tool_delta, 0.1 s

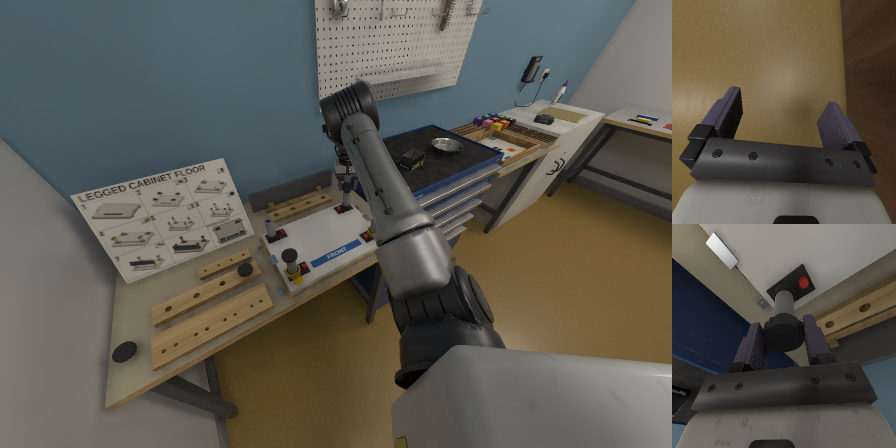R 45 507 745, 0 100 0, -99 0 -12, 45. L 53 1099 -448, 27 84 -46, -96 19 -23, 94. Base. Head -85 44. Camera 1491, 0 69 72, 100 0 0

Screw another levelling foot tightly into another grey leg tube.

R500501501499500500515 L500501500 B500500500 E501500
